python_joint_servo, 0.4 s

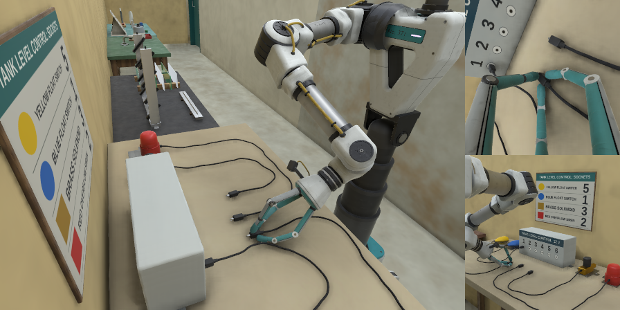R joints 89 -12 -119 92 -145 87 124, 551 165 13, 82 -4 -57, -57 3 -82, 15, tips 0 -14 199, 14 4 198, -13 5 199. Torso joints 381. Base. Camera 793 578 535, -32 -78 -53, -93 36 3
arm.servo_j([1.548, -0.202, -2.080, 1.612, -2.539, 1.524, 2.159])
arm.gripper.move(0.015)
arm.move_thumb(0.000, -0.014, 0.199)
arm.move_index(0.014, 0.004, 0.198)
arm.move_middle(-0.013, 0.005, 0.199)
torso.move(0.381)
base.move(0.000, 0.000, 0.000)

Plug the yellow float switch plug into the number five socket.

arm.servo_j([1.536, -0.203, -2.087, 1.600, -2.546, 1.516, 2.160])
arm.gripper.move(0.000)
arm.move_thumb(0.000, -0.007, 0.198)
arm.move_index(0.006, 0.003, 0.197)
arm.move_middle(-0.005, 0.003, 0.197)
